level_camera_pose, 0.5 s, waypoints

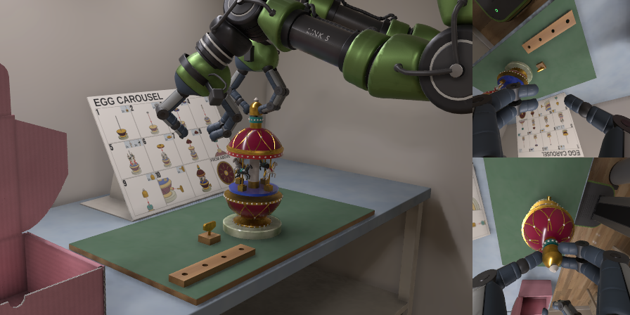R 43 163 1124, 1 99 -16, 90 -8 -43, 20, tips 0 -19 130, 12 18 131, -12 18 131. L -61 181 950, -9 94 33, -97 0 -26, 35, tips 0 27 129, 12 -26 131, -12 -25 130. Base. Camera 422, 1 22 98, 100 -3 0
R511541531501599484590492457020t500500500i500500500m500500500 L485545488491594533403500474035t500500500i500500500m500500500 B500500500

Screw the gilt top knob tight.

R511541531489599488527492404004t500508496i500496498m500495498 L485545487491594533403500474035
